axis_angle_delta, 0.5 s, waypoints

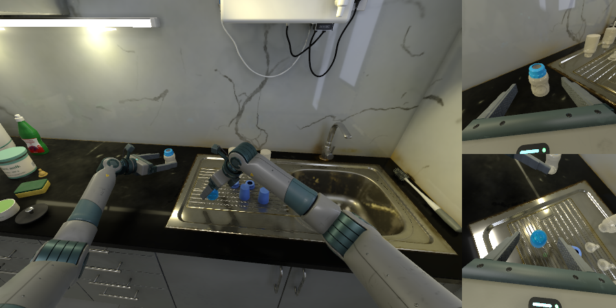R 719 142 46, 31 45 -84, 82 -57 0, 101. L 889 410 45, 81 -45 -38, -49 -87 0, 119. Camera 146 11 598, 83 9 -55, 10 -99 0

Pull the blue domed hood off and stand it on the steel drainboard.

right position: -2.2 -3.2 7.9; rotation: -0.68 0.73 -0.04 0.1; gripper: 10.8
left position: -6.5 3.6 6.3; rotation: -0.02 -0.67 -0.74 0.7; gripper: 12.6
